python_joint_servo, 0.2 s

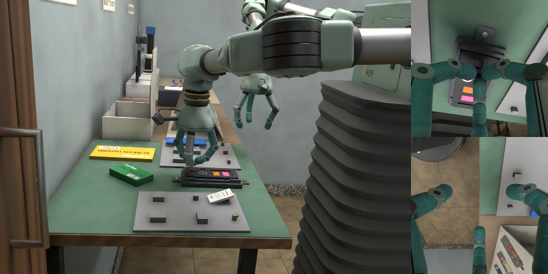R joints 110 42 -122 135 -115 79 -83, 357 -189 967, 0 0 -100, 87 -50 0, 76, tips 0 -46 146, 40 23 147, -39 23 147. L joints 87 10 -103 77 -117 91 -5, 540 12 907, 0 0 -100, 70 -72 0, 9, tips 0 11 133, 11 -7 133, -11 -6 133. Torso joints 408. Base. Camera 599 846 1235, -10 -95 -29, -99 8 7
right.servo_j([1.919, 0.731, -2.129, 2.351, -2.006, 1.377, -1.451])
right.gripper.move(0.076)
right.move_thumb(0.000, -0.046, 0.146)
right.move_index(0.040, 0.023, 0.147)
right.move_middle(-0.039, 0.023, 0.147)
left.servo_j([1.527, 0.177, -1.791, 1.350, -2.037, 1.594, -0.093])
left.gripper.move(0.009)
left.move_thumb(0.000, 0.011, 0.133)
left.move_index(0.011, -0.007, 0.133)
left.move_middle(-0.011, -0.006, 0.133)
torso.move(0.408)
base.move(0.000, 0.000, 0.000)

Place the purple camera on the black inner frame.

right.move_thumb(0.000, -0.046, 0.147)
right.move_middle(-0.040, 0.023, 0.146)
left.servo_j([1.514, 0.174, -1.794, 1.338, -2.042, 1.585, -0.092])
left.gripper.move(0.000)
left.move_thumb(0.000, 0.009, 0.132)
left.move_index(0.008, -0.004, 0.131)
left.move_middle(-0.008, -0.004, 0.131)
